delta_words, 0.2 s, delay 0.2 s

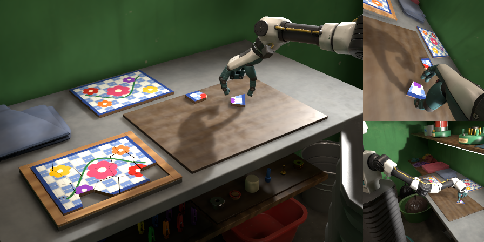R 167 698 1408, 0 100 0, -97 0 26, 54, tips 15 12 124, 24 82 126, 6 81 125, -10 40 66, -21 40 59. Base. Camera 1599, 0 49 87, 100 1 0

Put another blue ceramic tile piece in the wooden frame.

R left 1 down 27 tipaway 0 open 1t500500499i500501500m501500500r500500500l500500500 B500500500
